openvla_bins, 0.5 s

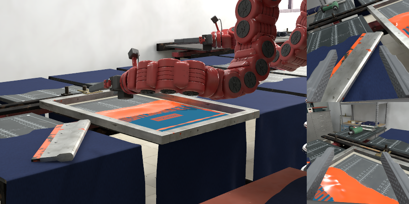R 100 -243 2061, -99 5 13, 13 -6 99, 80. L -144 -35 1514, -57 13 82, 82 6 56, 72. Camera 464, 0 -98 -20

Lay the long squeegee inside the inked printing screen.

152 122 157 128 145 132 255 95 156 150 73 171 129 229
